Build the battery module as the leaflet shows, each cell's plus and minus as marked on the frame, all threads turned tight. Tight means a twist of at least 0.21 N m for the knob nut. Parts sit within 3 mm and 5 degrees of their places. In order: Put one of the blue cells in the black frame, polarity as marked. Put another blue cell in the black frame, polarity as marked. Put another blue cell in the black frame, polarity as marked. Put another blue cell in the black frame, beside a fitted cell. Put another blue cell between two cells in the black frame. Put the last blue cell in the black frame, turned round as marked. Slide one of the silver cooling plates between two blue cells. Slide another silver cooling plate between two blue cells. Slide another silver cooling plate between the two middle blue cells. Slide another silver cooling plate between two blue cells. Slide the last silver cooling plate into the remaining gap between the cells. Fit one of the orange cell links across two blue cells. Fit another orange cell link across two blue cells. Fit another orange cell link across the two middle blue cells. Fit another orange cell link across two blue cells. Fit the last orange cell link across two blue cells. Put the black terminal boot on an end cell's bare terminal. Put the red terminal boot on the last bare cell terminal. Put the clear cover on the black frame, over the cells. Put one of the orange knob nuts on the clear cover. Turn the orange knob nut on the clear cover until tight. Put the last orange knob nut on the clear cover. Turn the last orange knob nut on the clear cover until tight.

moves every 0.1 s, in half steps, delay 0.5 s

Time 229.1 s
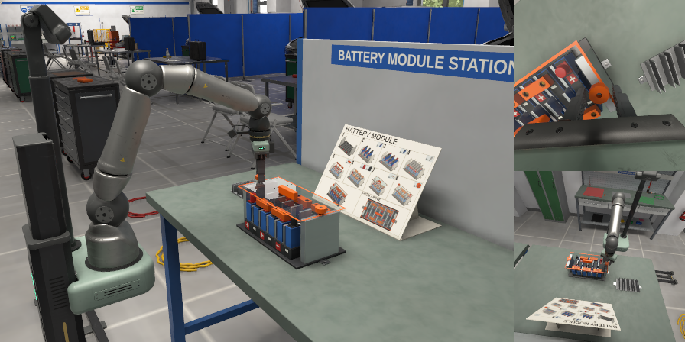C517 R497615604500600500489500599041e421528564

hold
R500500500500508500500
R500498500500546500500
R500498500500586500500
R500498500500602500500
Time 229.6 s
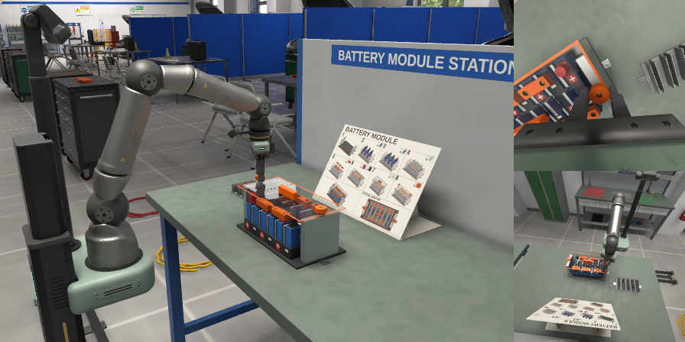C517 R497615604500600500489500599030e421528564

R500498500500606500500
R500498500500606500500
R500498500500606500500
R500498500500606500500
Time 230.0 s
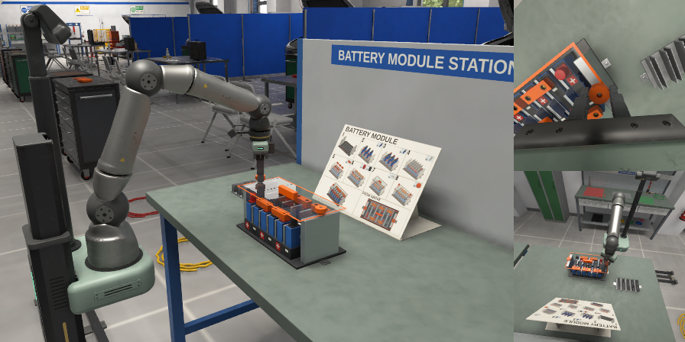C517 R497615604500600500504500600030e420528565

R500498500500606500500
R500498500500606500500
R500498500500606500500
R500498500500606500500
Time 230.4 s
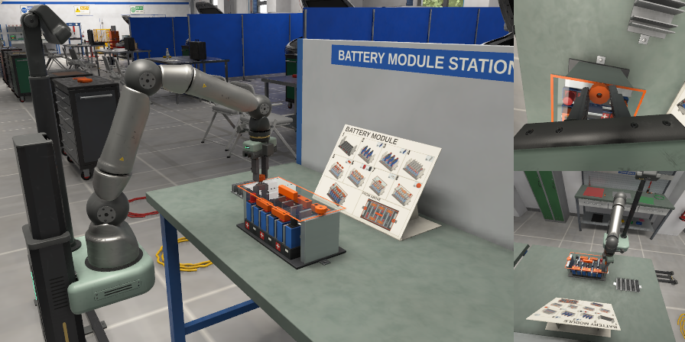C517 R497615604500600500575500566030e419528566

R500498500500606500500
R500498500500606500500
R500498500500606500500
R502498501500606500500
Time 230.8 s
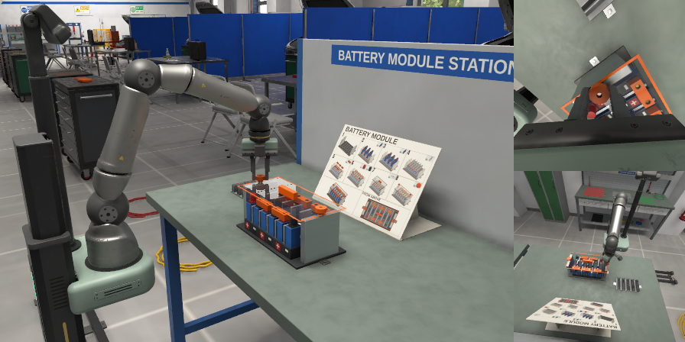C517 R497615604500600500599500490030e419528568

R502498501500606500500
R502498501500606500500
R500498500500606500500
R500498500500606500500
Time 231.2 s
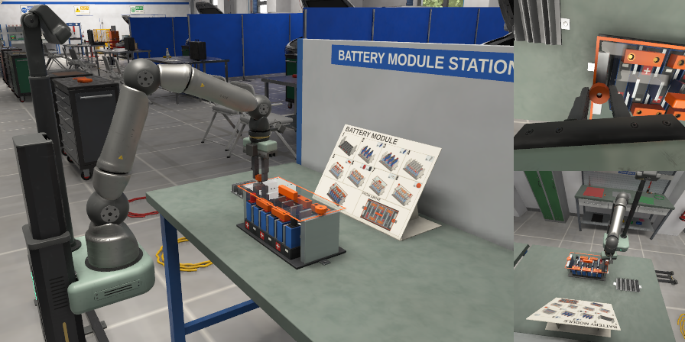C517 R497615604500600500560500420030e418528570

R500500500500608500500
R500500500500608500500
R500500500500606500500
R500500500500606500500
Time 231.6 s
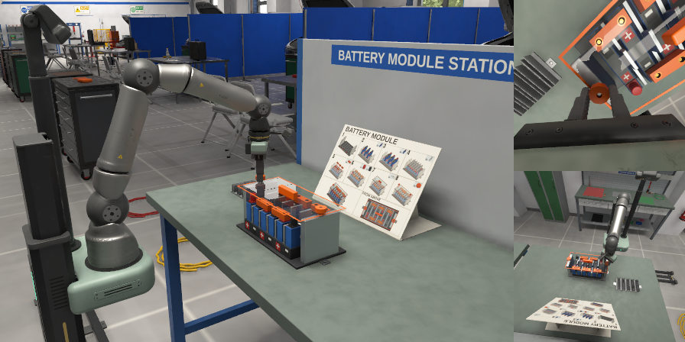C517 R497615604500600500482500402030e417528572

R500500500500606500500
R500500500500606500500
R500500500500606500500
R500500500500606500500
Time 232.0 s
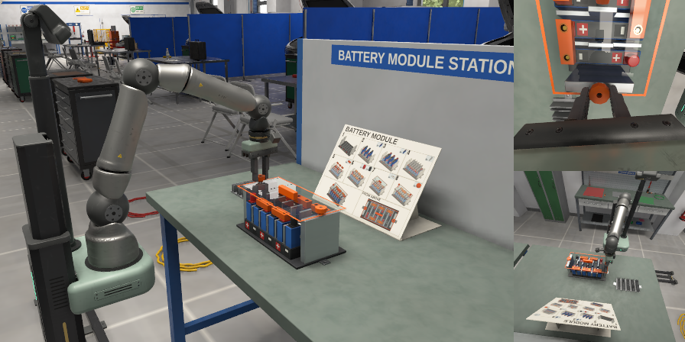C517 R497615604500600500415500447030e416528574

R500500500500598500500
R500500500500560500500
R500498500500520500500
hold
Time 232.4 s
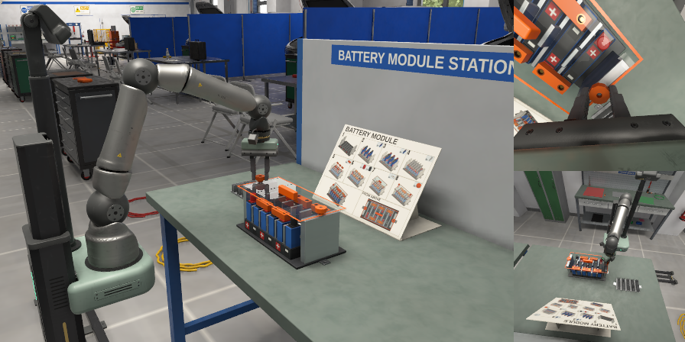C517 R497615604500600500403500525030e416528576

hold
hold
hold
hold
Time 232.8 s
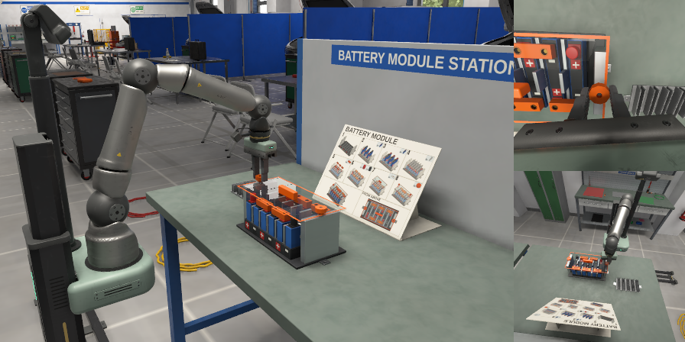C517 R497615604500600500440500580030e415529578

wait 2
R500496500500500500511
hold
R500498500
hold
R500502500500476500500
R500500500500432500500
R500500500500402500500
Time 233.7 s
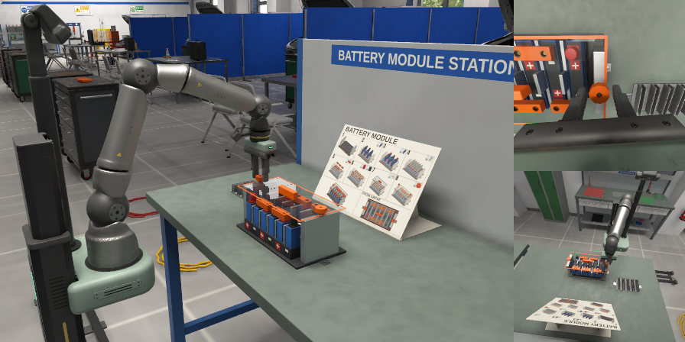C517 R497615604500600500441500581041e415529578

R500500500500394500500
R498500499500394500500
R500500500502394501500
R500500500500394500500
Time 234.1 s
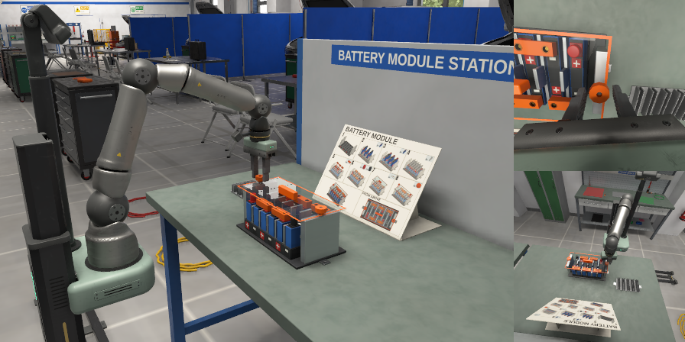C517 R497615604500600500429500571041e415529578

R500500500500396500500
R500500500500394500500
R501500498500394500500
R500500500500394500500
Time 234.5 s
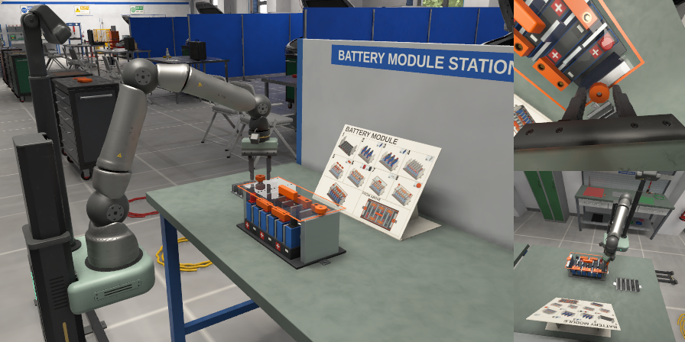C517 R497615604500600500400500497041e416528575

R500500500500394500500
R500500500500394500500
R500498500500394500500
R500500500500394500500
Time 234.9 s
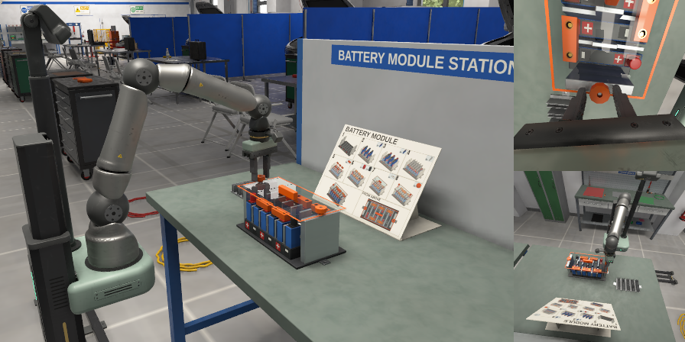C517 R497615604500600500434500425041e416528573

R500500500500394500500
R500500500500394500500
R500500500500394500500
R500500500500394500500
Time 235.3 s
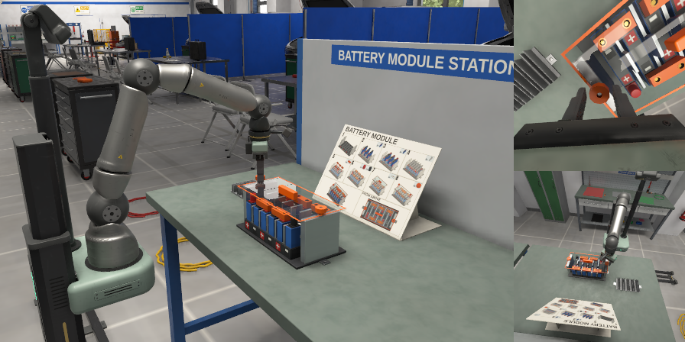C517 R497615604500600500510500401041e417528572

R500500500500396500500
R500500500500394500500
R500500500500394500500
R500500500500394500500
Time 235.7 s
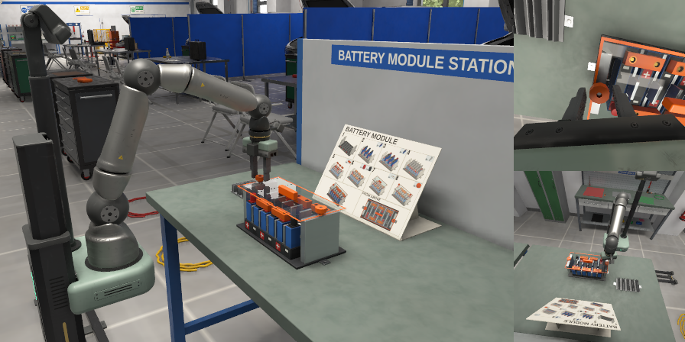C517 R497615604500600500580500440041e418528570

R500500500500394500500
R500500500500394500500
R500500500500394500500
R500500500500394500500
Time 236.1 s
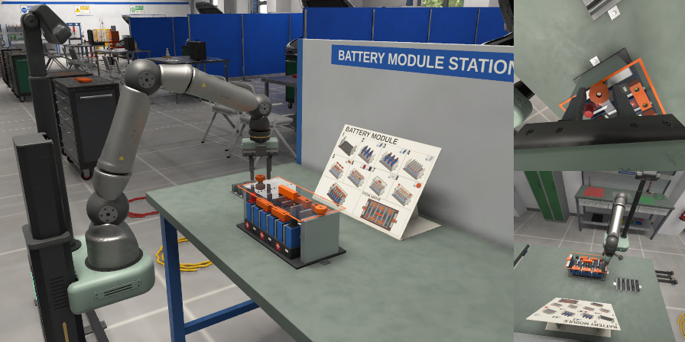C517 R497615604500600500598500518041e419528568

R500500500501394498500
R500500500500420500500
R500500500500464500500
hold
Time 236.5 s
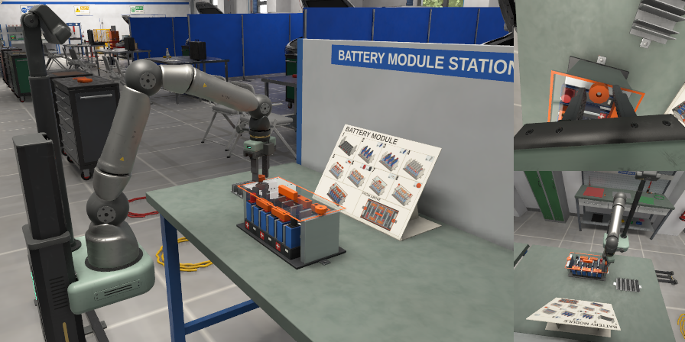C517 R497615604499600500554501584041e420528566

hold
R500500500500500500500
hold
hold
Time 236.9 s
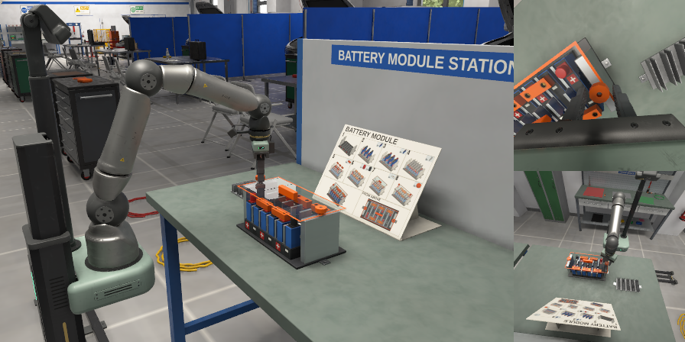C517 R497615604500600499490501600041e420528565

hold
hold
R500502500
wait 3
R501500498500500500460
hold
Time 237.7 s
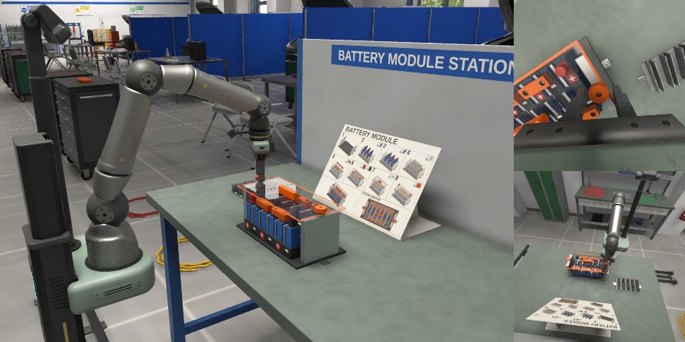C517 R497615604500600500489500599041e420528564

R500500500
hold
R500500500500524500500
R500500500500568500500
R500500500500598500500
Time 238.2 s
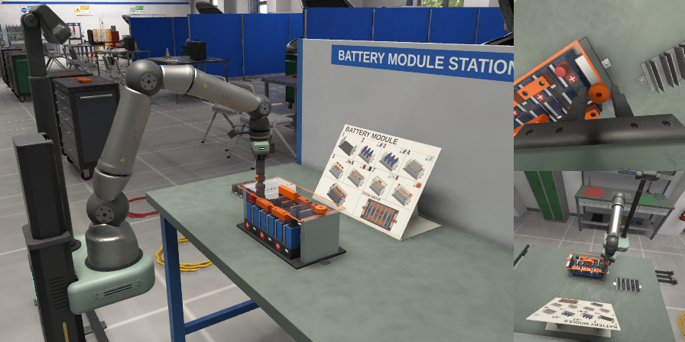C517 R497615604500600500489500599029e420528564

R500500500500604500500
R500500500500606500500
R500500500500606500500
R500500500500606500500
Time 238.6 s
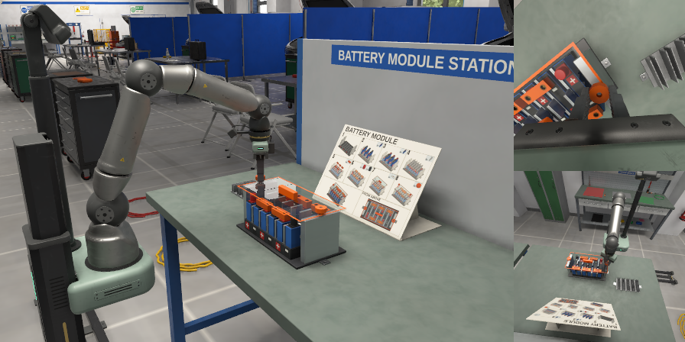C517 R497615604500600500504500600029e420528565

R500500500500606500500
R500500500500606500500
R502500501500606500500
R502500501500606500500
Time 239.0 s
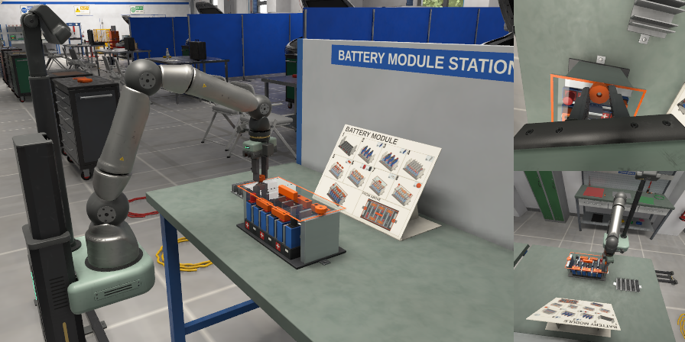C517 R497615604500600500575500566029e420528567

R502500501500606500500
R502500501500606500500
R502500501500606500500
R502500501500606500500
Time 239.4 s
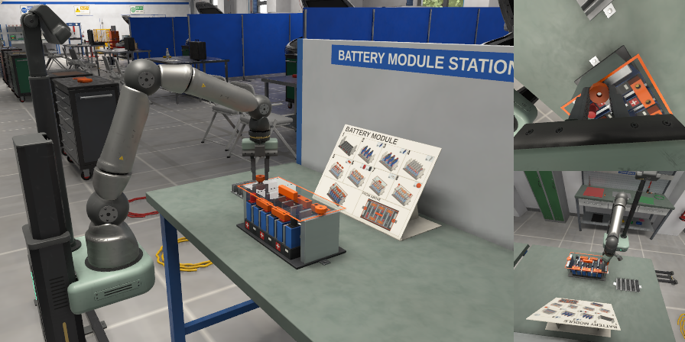C517 R497615604500600500599500490029e419528568

R502500501500606500500
R502500501500606500500
R502500501500606500500
R502500501500606500500
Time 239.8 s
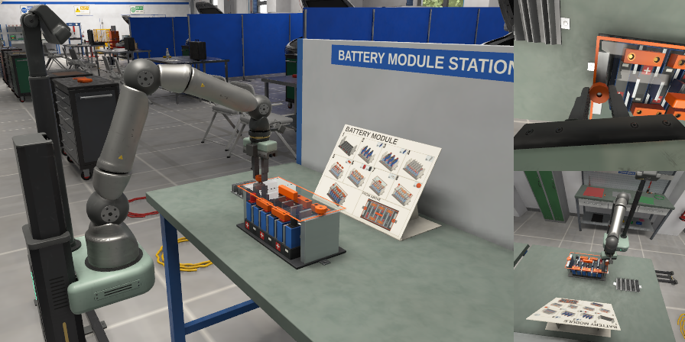C517 R497615604500600500560500420029e418528570

R503500499500606500500
R503500499500606500500
R503500499500606500500
R501500498500606500500
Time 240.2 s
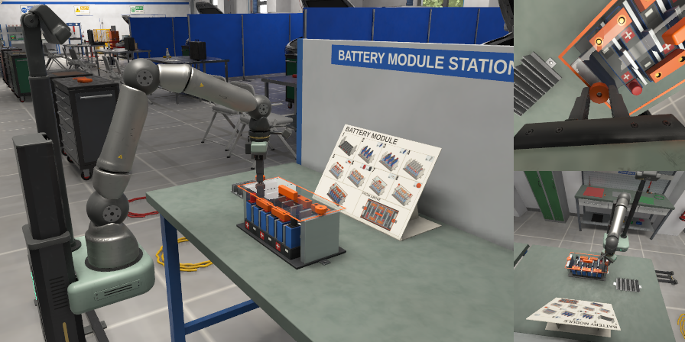C517 R497615604500600500482500402029e417528572

R501500498500606500500
R501500498500608500500
R501500498500606500500
R500500500500606500500
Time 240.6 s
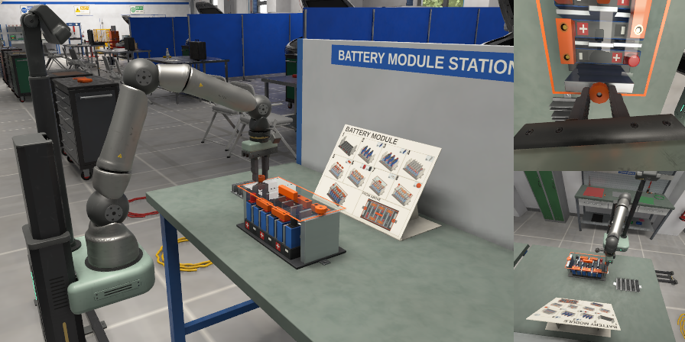C517 R497615604500600500416500446029e416528574

R500500500500606500500
R500500500500582500500
R500500500500538500500
hold
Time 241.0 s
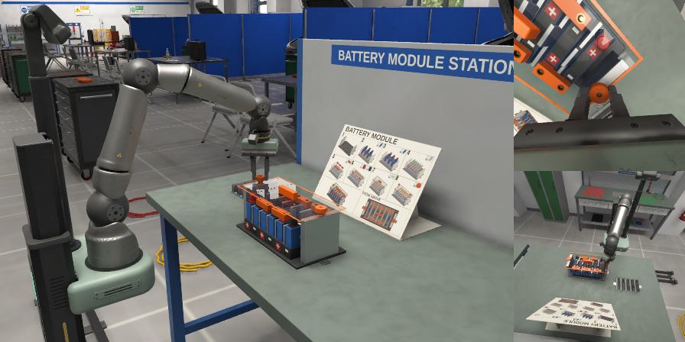C517 R497615604500600500403500525029e416528576

hold
R500500500500500500513
hold
hold
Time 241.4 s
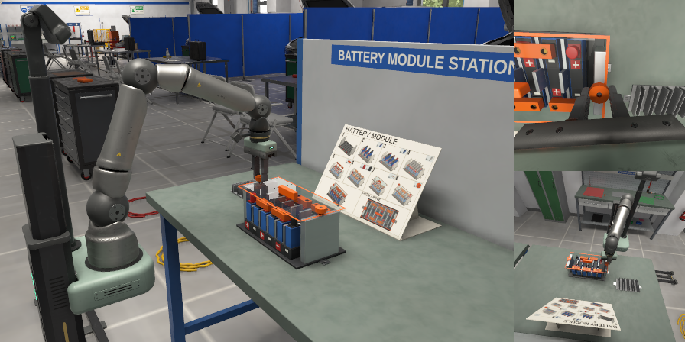C517 R497615604500600500440500580029e415529578

hold
R500500500500492500500
R500500500500456500500
R500500500500418500500
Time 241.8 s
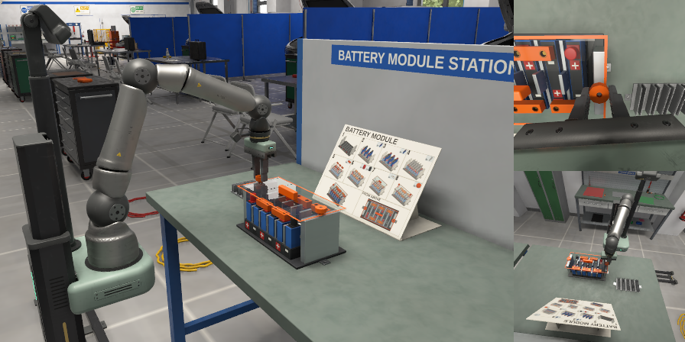C517 R497615604500600500441500581041e415529578

R500500500500402500500
R500500500500400500500
R500500500500400500500
R500500500500400500500
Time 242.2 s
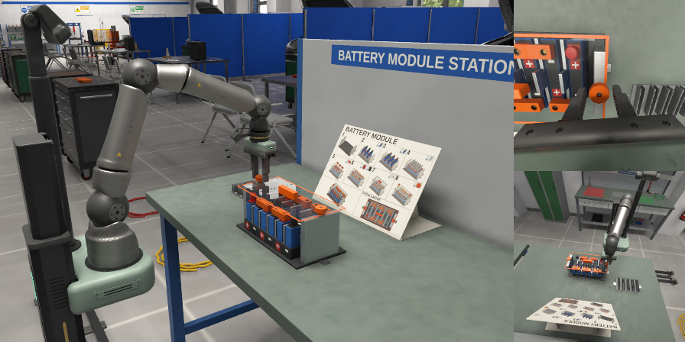C517 R497615604500600500435500576042e415529578

R500500500500400500500
R500500500500400500500
R500500500500400500500
R500500500500400500500
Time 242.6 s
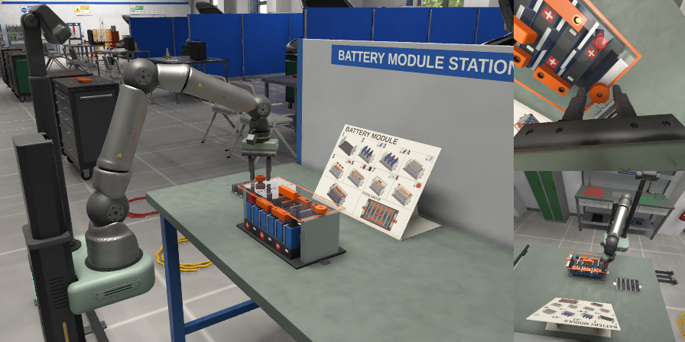C517 R497615604500600500401500511042e416528576

R500500500500400500500
R500500500500400500500
R500500500500400500500
R500500500500400500500
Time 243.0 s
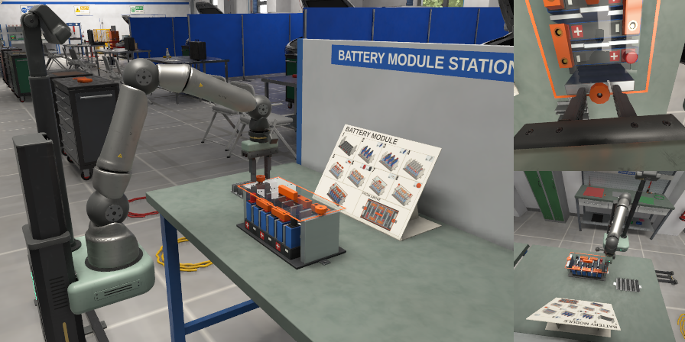C517 R497615604500600500421500439042e416528574

R500500500500400500500
R500500500500398500500
R500500500500400500500
R501500498500400500500
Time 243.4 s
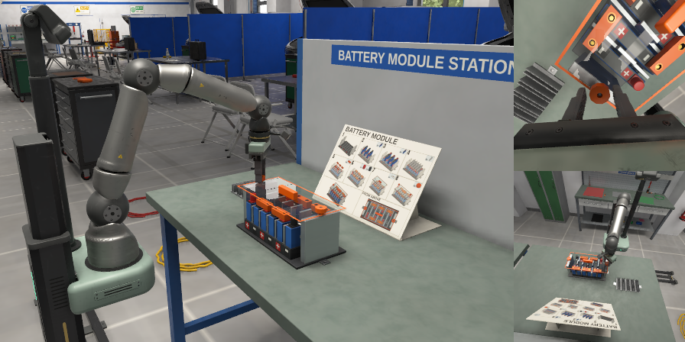C517 R497615604500600500487500401042e417528572

R500500500500400500500
R500500500500400500500
R500500500500400500500
R500500500500398500500
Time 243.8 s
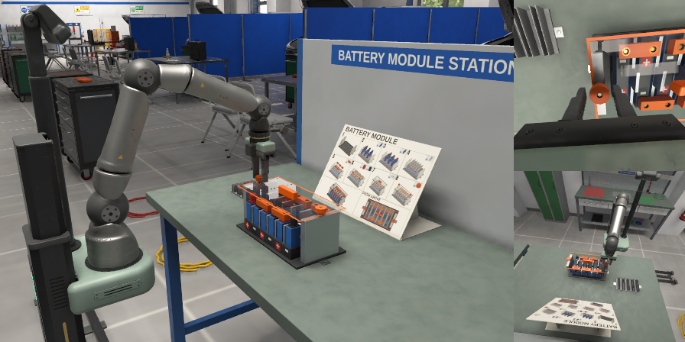C517 R497615604500600500561500421042e418528571

R500500500500400500500
R500500500500400500500
R500500500500400500500
R500500500500400500500
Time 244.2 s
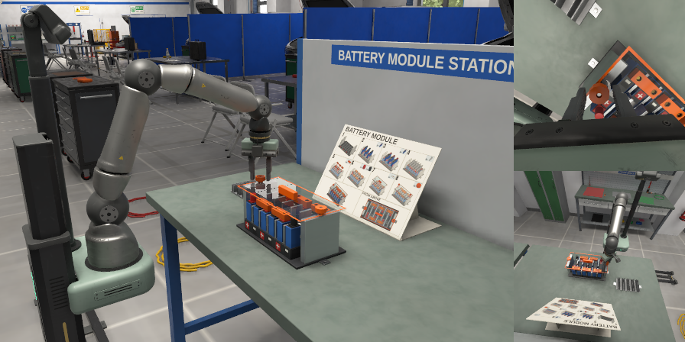C517 R497615604500600500599500486042e419528569

R500500500500400500500
R500500500500406500500
R498500499500442500500
hold
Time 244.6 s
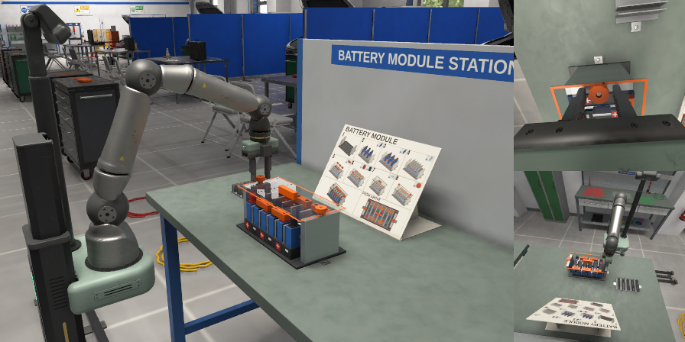C517 R497615604499600500580500560042e420528567

R500500500
hold
R500500500500500500460
R500500500500500500460
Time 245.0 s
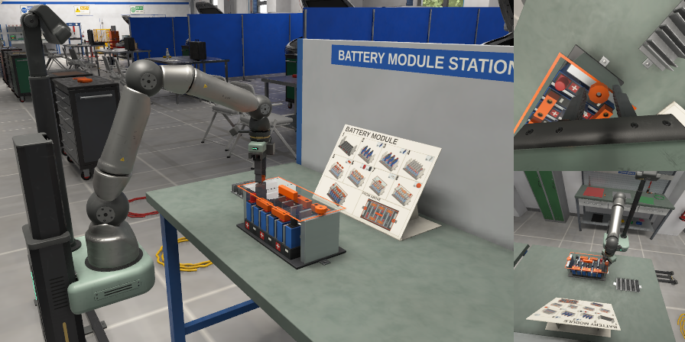C517 R497615604500600499522501598042e420529566

R500500500500500500470
hold
R500500500500506500500
R500500500500544500500
R500500500500582500500
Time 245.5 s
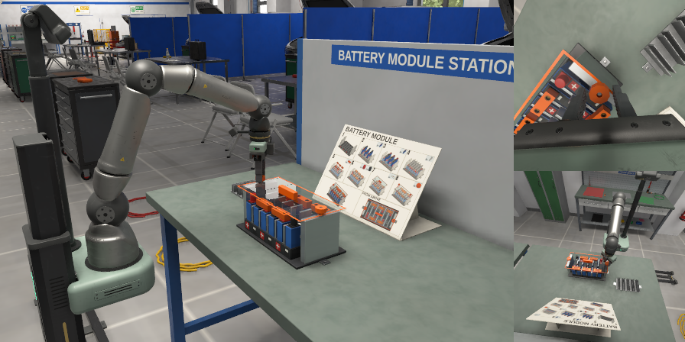C517 R497615604500600499519501598030e420528565

R500500500500598500500
R500500500500600500500
R500500500500600500500
R500500500500600500500
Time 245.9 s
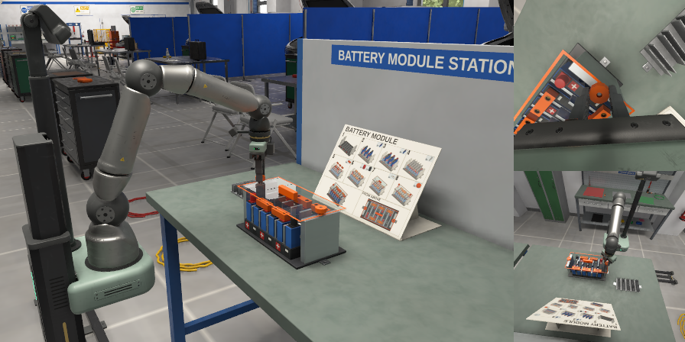C517 R497615604500600500520500598029e420528565

R500500500500600500500
R500502500500600500500
R502502501500602500500
R502502501500602500500
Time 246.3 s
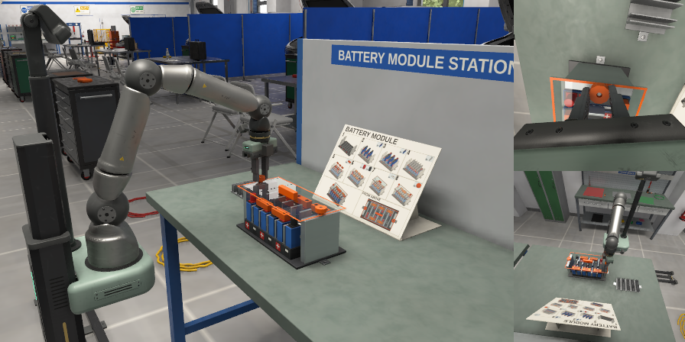C517 R497615604500600500579500562029e420528567

R502502501500600500500
R502502501500600500500
R502502501500600500500
R502502501500600500500
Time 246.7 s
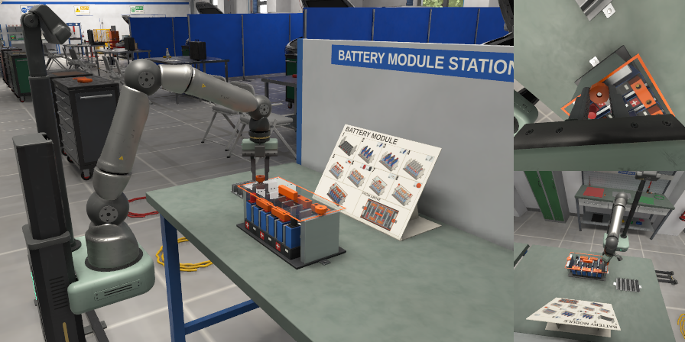C517 R497615604500600500599500489029e419528569

R502502501500600500500
R502502501499602502500
R502502501499602502500
R502502501500600500500
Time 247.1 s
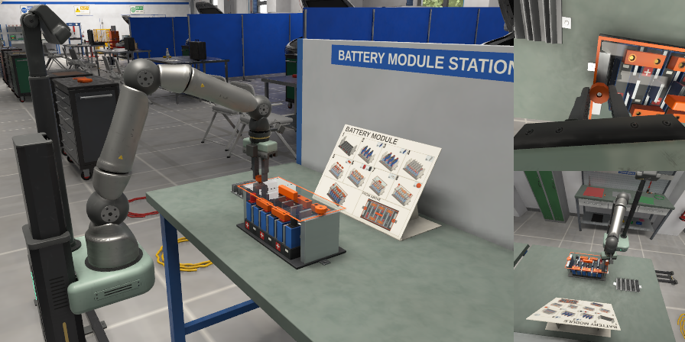C517 R497615604500600500563500422029e418528570

R502502501500600500500
R502502501500600500500
R500502500500600500500
R500502500500600500500
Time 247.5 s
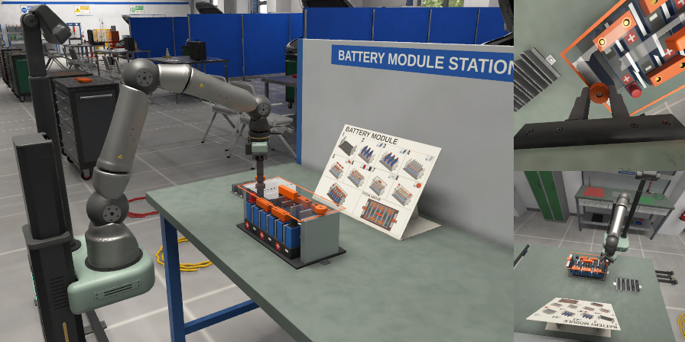C517 R497615604500600500489500401029e417528572

R500502500500602500500
R500502500500602500500
R500502500500600500500
R500502500500600500500
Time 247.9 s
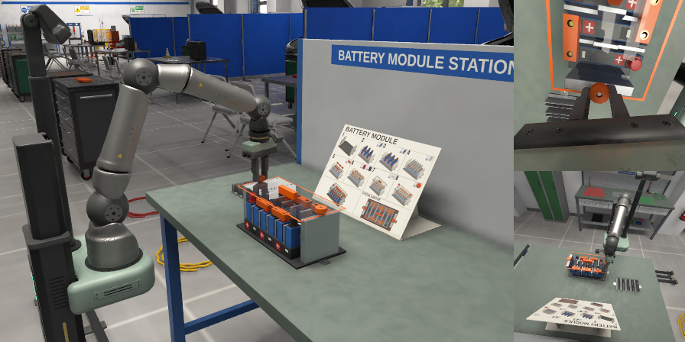C517 R497615604500600500423500437029e416528574

R500502500500600500500
R500502500500594500500
R500502500500558500500
hold
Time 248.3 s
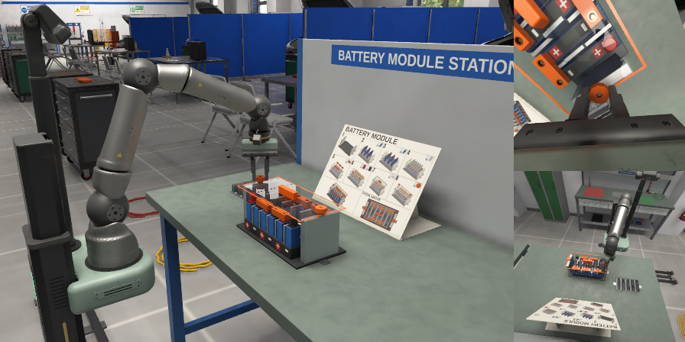C517 R497615604500600500400500510029e416528576

R500502500502502501500
hold
hold
R500502500500500500513
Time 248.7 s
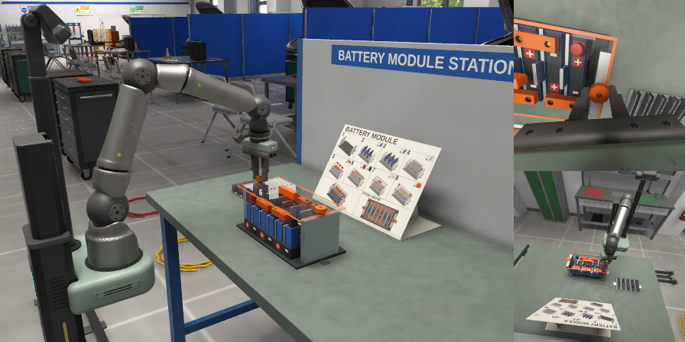C517 R497615604500600500434500575029e415529578

hold
R500502500502498501500
hold
R500498500500492500500
R500498500500454500500
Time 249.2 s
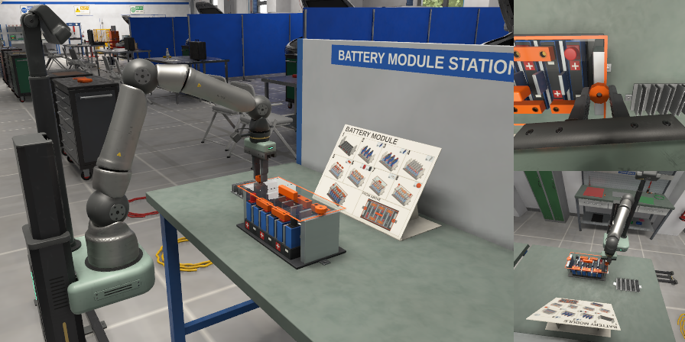C517 R497615604500600500441500581029e415529578

R500500500500414500500
R500500500500398500500
R500500500500394500500
R501500498500394500500
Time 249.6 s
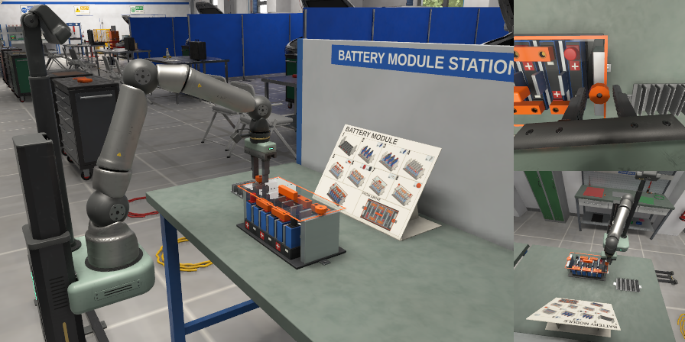C517 R497616604500600500441500581042e415529578

R500500500500394500500
R499500502500394500500
R500500500500394500500
R500500500502394501500
